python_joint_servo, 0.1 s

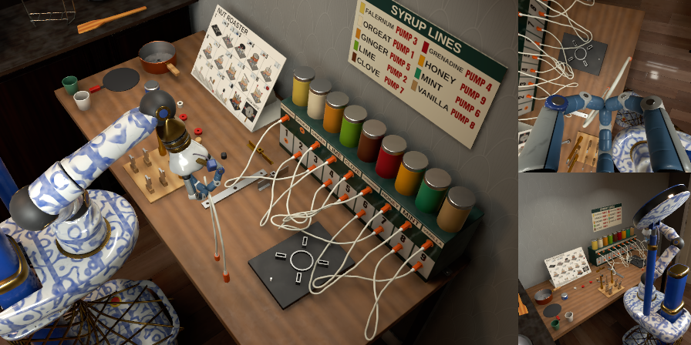R joints 118 44 124 95 124 -97 12, 327 -309 377, 19 -32 -93, -93 24 -28, 2, tips 0 -10 133, 7 6 133, -7 5 133. Torso joints 513. Base. Camera -15 -992 1324, 38 53 -76, 81 -59 0
arm.servo_j([2.067, 0.770, 2.158, 1.653, 2.156, -1.691, 0.218])
arm.gripper.move(0.002)
arm.move_thumb(0.000, -0.010, 0.133)
arm.move_index(0.007, 0.006, 0.133)
arm.move_middle(-0.007, 0.005, 0.133)
torso.move(0.513)
base.move(0.000, 0.000, 0.000)

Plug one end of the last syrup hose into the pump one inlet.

arm.gripper.move(0.000)
arm.move_thumb(0.000, -0.004, 0.130)
arm.move_index(0.002, 0.001, 0.129)
arm.move_middle(-0.002, 0.002, 0.129)
